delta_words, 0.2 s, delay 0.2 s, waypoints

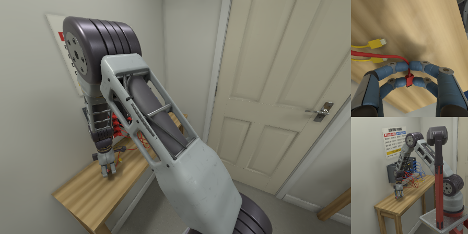R -338 569 409, -9 99 -5, 49 0 -87, 0, tips 18 -9 130, 18 7 131, -18 13 131, -18 -14 130. Base. Camera 1414, 0 51 86, 100 0 0

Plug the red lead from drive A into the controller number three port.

R left 1 up 4 tipaway 0t500506496i500490494m500489494r500510495 B500500500
